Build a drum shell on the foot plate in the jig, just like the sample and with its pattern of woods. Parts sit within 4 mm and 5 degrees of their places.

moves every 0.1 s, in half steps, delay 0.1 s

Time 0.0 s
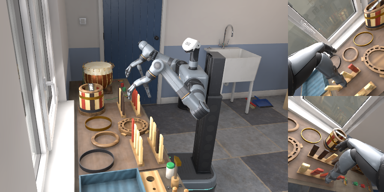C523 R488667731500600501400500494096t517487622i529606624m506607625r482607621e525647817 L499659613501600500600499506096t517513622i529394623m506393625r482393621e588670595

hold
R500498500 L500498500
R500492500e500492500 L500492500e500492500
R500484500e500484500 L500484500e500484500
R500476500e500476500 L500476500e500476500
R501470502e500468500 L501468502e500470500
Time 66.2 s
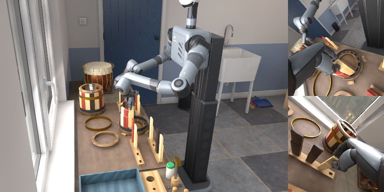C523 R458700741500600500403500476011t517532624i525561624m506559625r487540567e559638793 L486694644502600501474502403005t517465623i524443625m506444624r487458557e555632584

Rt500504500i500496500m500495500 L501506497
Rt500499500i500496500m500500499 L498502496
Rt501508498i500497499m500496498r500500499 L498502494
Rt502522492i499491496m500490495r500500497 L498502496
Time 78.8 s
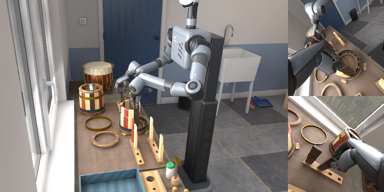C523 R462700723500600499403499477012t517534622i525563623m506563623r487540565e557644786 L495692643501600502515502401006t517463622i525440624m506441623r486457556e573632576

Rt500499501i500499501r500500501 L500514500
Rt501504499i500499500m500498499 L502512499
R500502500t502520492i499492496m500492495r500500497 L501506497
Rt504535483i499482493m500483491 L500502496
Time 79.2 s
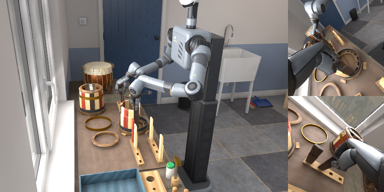C523 R463700723500600499403499477007t517537622i525561624m506560623r487540566e557644786 L495694643501600502515502401006t517463622i525440624m506441623r486457556e573633577

Rt504532484m500483492r500500497 L500502496
Ri499482493r500500497 L502502495
Rr500500497 L501506497
Rr500500497 L500510500
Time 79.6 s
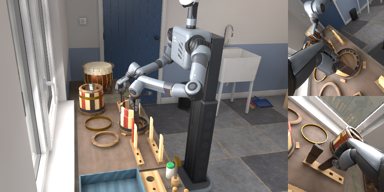C523 R463700723499600499403499477005t517538622i525561624m506560624r487540562e557644786 L495695642501600502515502401006t517463622i525440624m506441623r486457556e573633577

Rr500500497 L500516500
L500518500
Rr500501498 L501518502
L501514502
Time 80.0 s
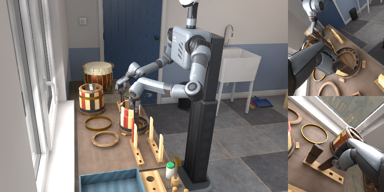C523 R463700723499600499403499477005t517538622i525561624m506560624r487541558e557644786 L495699643501600502514502401006t517463622i525440624m506441623r486457556e573634578

hold
Rr500501499
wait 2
Lt502485495i499509497m500508497
Lt499500500i500501500m500501500
Lt500501500i500499500m500499500
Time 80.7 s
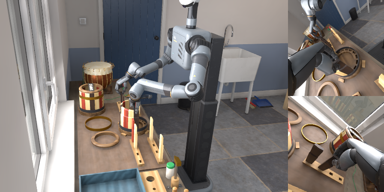C523 R463700723499600499403499477005t517538622i525561624m506560624r487542557e557644786 L495699643501600502515502401007t517464622i525440624m506441624r486457556e573634578

L500502500t500501500i500498500m500498500
Lt500501500i500498500m500498500
Lt500502500i500497500m500497500
Lt500508500i501494500m500494500r500501504
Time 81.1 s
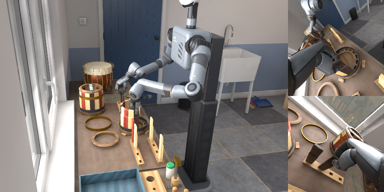C523 R463700723499600499403499477005t517538622i525561624m506560624r487542557e557644786 L495700643501600502515502401011t517466622i525437624m506439624r486457556e573634578

Lt500507501r500503506
Lt500506501i500497501m500496501r500502507
Lr500501506
R500494500 Lr500500504
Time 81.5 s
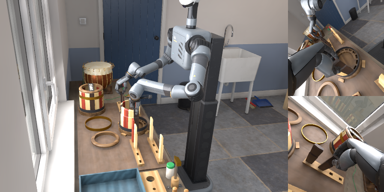C523 R463700723499600499403499477005t517538622i525561624m506560624r487542557e557644786 L495700643501600502515502401025t517474623i525432625m506433624r487460564e573634578

R500486500 Lr500500503
R500468500
R500444500
R506436498500494500500 L502492499
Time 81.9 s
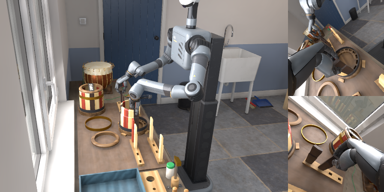C523 R463695723500600499403499477005t517538622i525561624m506560624r487542557e556642788 L495700643501600502515502401025t517474623i525432625m506432625r487460566e573634578

R513446495500482500500 L500480500
R522464491502466499500 L499466498
R535484485500448500500 L501452497501498502500
R546496475500436500500 L502456490500488500500
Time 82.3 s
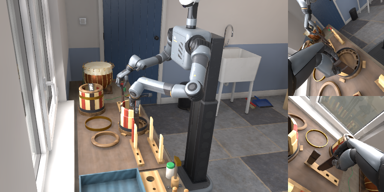C523 R466685722499600500409499459005t517538622i525561624m506560624r487542557e555635795 L495694642500600502515502401025t517474623i525432625m506432625r487460567e573632576

R553500461498430501500 L501474476500474500500
R549500447498426501500 L501490461500460500500
R544500439498424501500 L499498446500446500500
R534498432498426501500 L499502440499436498500
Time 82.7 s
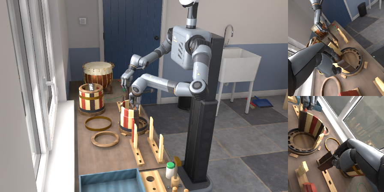C523 R478685711498600499449498414005t517538622i525561624m506560624r487542557e545623802 L495689634500600502543502410025t517474623i525432625m506432625r487460567e583630573

R525498429499426498500 L500502437499434498500
R519500427499426498500 L501500439498434501500e567510511
R517500426497426499500 L501500439498434501500e566520523
R515500431497432499500 L502502436499434498500e558526530
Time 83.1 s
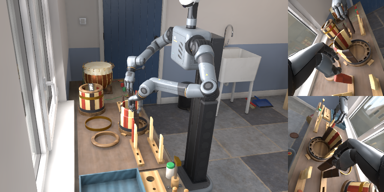C523 R483686695499600498501498400005t517538622i525561624m506560624r487542557e526621795 L494689621499600501581501442025t517474623i525432625m506432625r487460567e597631575

R511500439497444499500 L502502436499434498500
R511502452497460499500 L500506437497434499500
R508502466499478498500 L501510439497434499500
R505502481500492500500 L502518443497438499500
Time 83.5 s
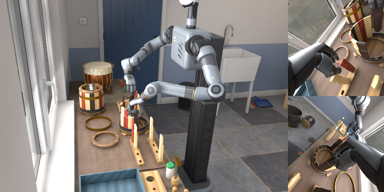C523 R485686685500600497531497405005t517538622i525561624m506560624r487542557e516624785 L494690609500600501598500482025t517474623i525432625m506432625r487460567e606639584

L503530449497444499500
Rt506530484i498481492m500484492r500501499 L502532462499456498500
R500500500 L501522476500472500500
L499514487498486501500
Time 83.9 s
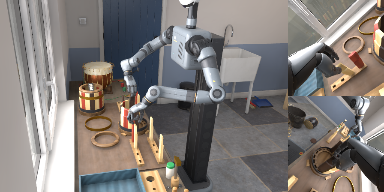C523 R486686684500600497532497405005t517538622i525561624m506560624r486543556e516625785 L494695599500600501598500520025t517474623i525432625m506432625r487460567e608645593

hold
hold
hold
R495502498499500498500 L501506502t500498500i500502500m500501500
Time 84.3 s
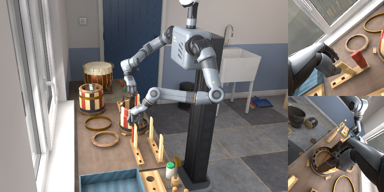C523 R486686684500600497532497405005t517538622i525561624m506560624r486543556e516625785 L494696598500600500597500522025t517474623i525432625m506432625r487460567e608646594

R492506497 L501512502t501493499i500505499m500504499r500500499
R490512496497500499500 L500520500t500496500i500504500m500504500r500500501
R490516498497500497500 L500524500t501493499i500505499m500504499r500500499
R494518500 L502520499t500501500i500501500m500501500r500500501
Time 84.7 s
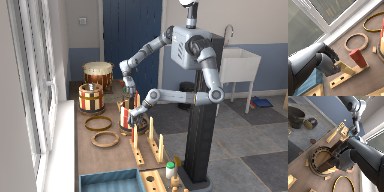C523 R483689683502600495532495405005t517538622i525561624m506560624r486543556e515626783 L494701598500600500597500522014t517468623i525438624m506437624r487460566e608647595

R498518501500500500500 L502512499502500499500t500498500i500504500m500504500
R502516499 Lt499499501
R502510499 L500500500i500504500m500504501
R499506503 Lt500497500i500505500m500504500
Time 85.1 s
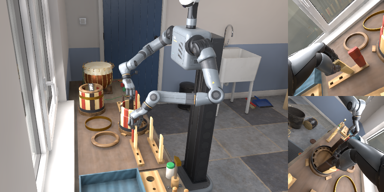C523 R483692683502600496532495405005t517538622i525561624m506560624r486543556e515628782 L494702598500600501597500522011t517468624i525440625m506440625r487460567e608647595

Lt500501500i500505500m500505500
R498502505 Lt501492498i500503499m500503498r500500499
R498502505 Lt503477492i499509496m500509495r500500497
R499506503 Lt505464484i499515493m500514492
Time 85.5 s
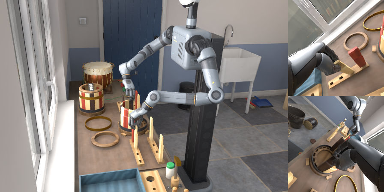C523 R483693684502600496532495405005t517538622i525561624m506560624r486543556e516627782 L494702598500600501597500522007t517466623i524442625m506443624r487460566e608647595

R500510500 Lt505464481i499518491m500516491r500500497
R502516499 Lt505464482i498519491m500517491r500500497
R500518500 Lr500500497
R500516500 Lr500500497
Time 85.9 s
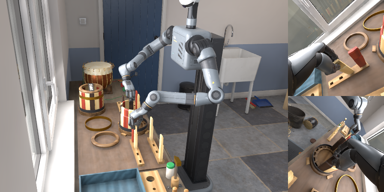C523 R483696684502600496532495405005t517538622i525561624m506560624r486543556e516629782 L494702598500600501597500522005t516464623i524442624m506443624r487460562e608647595

R500512500 Lr500500497
R502508499
R502502499 Lr500499497
Rt504530485
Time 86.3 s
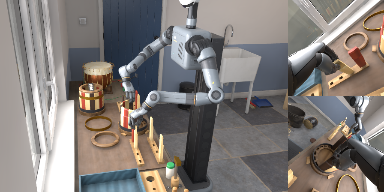C523 R483698684502600496532495405005t517538622i525561624m506560624r486543556e516629781 L494702598500600501597500522005t516464623i524442624m506443624r487459558e608647595

hold
Rt503523490i499485495m500488495 Li498520491r500499499
Rt501508497i500495498m500496498
Rt501500500i500501500m500501500
Rt500499500i500501500
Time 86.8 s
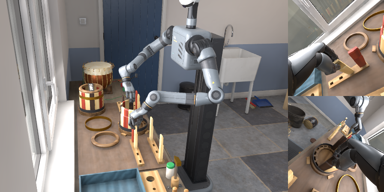C523 R483698684502600496532495405008t517537622i525562624m506561624r486543556e516629781 L494702598500600501597500522005t516464623i524442624m506443624r487458557e608647595

Rt500499500i500502500m500501500
Rt500498500i500502500m500502500
Rt500493500i501506500m500506500r500499502
Rt500491500m500506500r500499505
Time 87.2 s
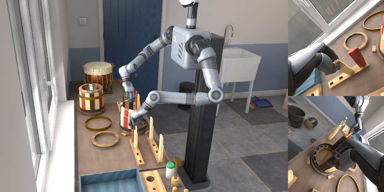C523 R483698684502600496532495405012t517535622i525564624m506563624r486543556e516629781 L494702598500600501597500522005t516464623i524442624m506443624r487458557e608647595

R500500500t500493501i500503500r500499505
Rr500499505
Rt500498501r500499505
Rr500499504
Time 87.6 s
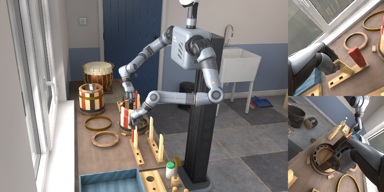C523 R483698684502600496532495405025t517526623i525568624m506568624r487541563e516629781 L494702598500600501597500522005t516464623i524442624m506443624r487458557e608647595

Rr500499503
hold
R500498500 L500496500
R500488500 L500484500
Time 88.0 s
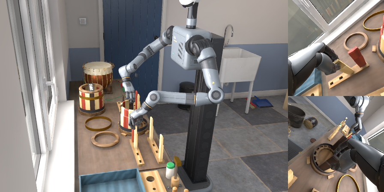C523 R483698684502600496532495405026t517525624i525568624m506568624r487540566e516629781 L494701598500600501597500522005t516464623i524442624m506443624r487458557e608647595

R500474500 L500468500
R501458502500502500500 L501446502500502500500
R502452504500506500500 L504434505500506500500
R505466513500518500500 L513444516500520500500
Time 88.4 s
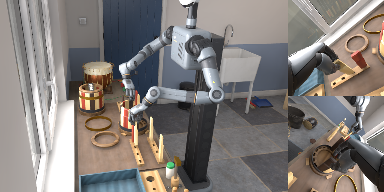C523 R483690684502600496530495405026t517525624i525568624m506568624r487540566e516626784 L495691599500600501598500520005t516464623i524442624m506443624r487458557e608645592

R509484522503534501500 L523464529500534500500
R515496531503548501500 L530484552498552501500
R519500535500560500500 L533494575500568500500
R521500539500564500500e587512542 L531498595501576502500
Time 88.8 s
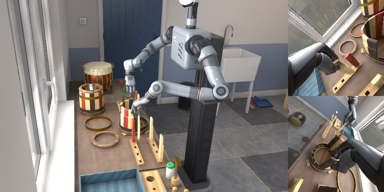C523 R486688691500600496490496401026t517525624i525568624m506568624r487540566e527625793 L502686612500600500597500476005t516464623i524442624m506443624r487458557e612636583

R519500542503566501500e597524529 L524500609501578502500
R519500540503566501500e605532517 L518500616503578501500
R519502540502566499500 L514500613503576501500
R519502540502566499500 L507502601502566499500
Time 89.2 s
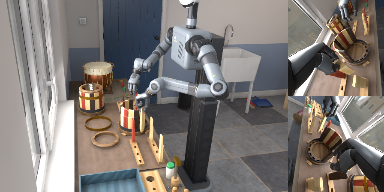C523 R490688699499600497450497414026t517525624i525568624m506568624r487540566e549631797 L506687633499600501573501432005t516464623i524442624m506443624r487458557e602630575

R517502541502566499500 L498504583502552499500
R517506541502566499500 L491504562503532501500
R519514540504566498500 L486504540502516499500
R520524537504562498500 L490502522502506499500
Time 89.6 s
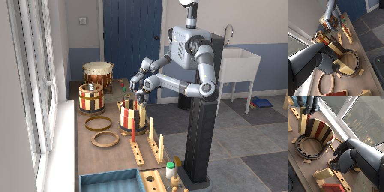C523 R494689709499600498412499453026t517525624i525568624m506568624r487540566e572638791 L504688648499600501552502414005t516464623i524442624m506443624r486458557e590633576

R517532532504552498500 L495500509
R511528521502536499500
R506520510502520499500
R502510506502510499500
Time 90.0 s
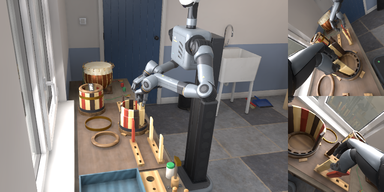C523 R496694713500600500403500475026t517525624i525568624m506568624r487540566e584642783 L504688648499600502552502414005t516464623i524442624m506443624r487458557e589634576

hold
hold
hold
R502506499t500502500i500498500m500498500 L497502497
R500514500t500506499 L492508497499498498500
